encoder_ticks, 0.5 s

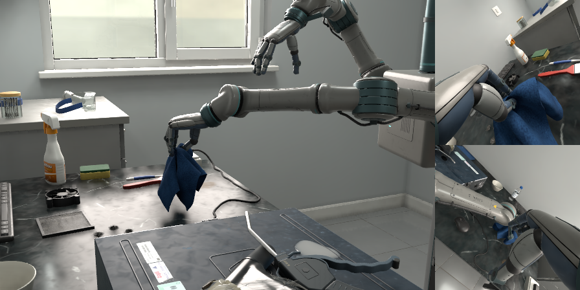R joints 157 26 58 97 104 73 -161, 493 0 375, 0 0 -100, 94 35 0, 93, tips 15 -10 122, 21 103 119, 4 105 123, -13 105 119, -28 101 98. L joints 100 16 74 58 -91 -35 40, 771 -16 160, 31 -15 -94, -86 38 -35, 2, tips 18 -38 120, 22 -57 122, 5 -54 124, -13 -48 120, -28 -50 106. Torso joints 672. Camera 855 1217 469, -15 -96 -23, -99 16 0
3834,2346,2712,3147,3232,2883,212,93,15,-10,122,21,103,119,4,105,123,-13,105,119,-28,101,98,3191,2232,2889,2711,1014,1646,2509,2,18,-38,120,22,-57,122,5,-54,124,-13,-48,120,-28,-50,106,672

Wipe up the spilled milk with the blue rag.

3834,2346,2712,3147,3232,2883,212,93,15,-10,122,21,103,119,4,105,123,-13,105,119,-28,101,98,3229,2283,2907,2757,1062,1604,2482,0,22,-76,96,19,-29,108,5,-38,115,-13,-48,120,-28,-50,106,672
